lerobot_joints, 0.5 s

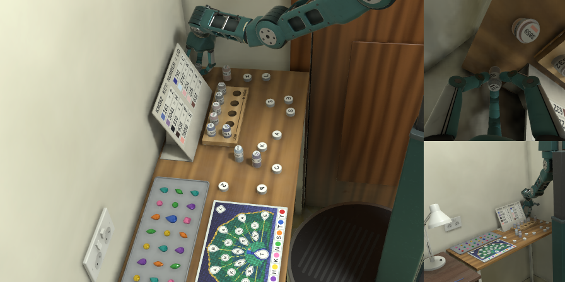R joints 6 43 40 -31 -59 -105, 657 -88 52, 15 14 -98, -41 91 6, 21, tips 0 -19 152, 17 10 152, -15 9 152. Torso joints 718. Base. Camera -205 1067 1258, 40 -55 -74, -86 -51 -9
{"j1.pos": 6.0, "j2.pos": 43.5, "j3.pos": 39.6, "j4.pos": -31.0, "j5.pos": -58.7, "j6.pos": -105.1, "grip.pos": 14, "thumb_x.pos": 0.0, "thumb_y.pos": -19.0, "thumb_z.pos": 152.3, "index_x.pos": 17.3, "index_y.pos": 10.0, "index_z.pos": 152.0, "middle_x.pos": -15.3, "middle_y.pos": 8.8, "middle_z.pos": 152.0, "t1.pos": 717.9, "forward.pos": 0.0, "left.pos": 0.0, "turn_left.pos": 0.0}

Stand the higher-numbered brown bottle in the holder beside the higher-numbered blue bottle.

{"j1.pos": 6.1, "j2.pos": 43.5, "j3.pos": 39.6, "j4.pos": -31.0, "j5.pos": -58.7, "j6.pos": -105.1, "grip.pos": 4, "thumb_x.pos": 0.0, "thumb_y.pos": -9.9, "thumb_z.pos": 148.1, "index_x.pos": 6.3, "index_y.pos": 3.0, "index_z.pos": 147.0, "middle_x.pos": -5.2, "middle_y.pos": 3.8, "middle_z.pos": 146.8, "t1.pos": 743.0, "forward.pos": 0.0, "left.pos": 0.0, "turn_left.pos": 0.0}
